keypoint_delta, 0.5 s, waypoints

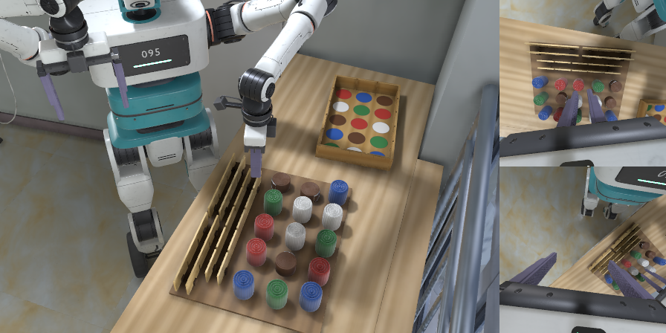R -346 687 822, 0 100 0, 96 0 29, 128. L 15 893 828, 0 100 0, 9 0 100, 22. Base. Camera 1935, 0 73 68, 100 0 0

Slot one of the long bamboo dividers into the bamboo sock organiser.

R500500500 L481572498478499495525499504 B500500500
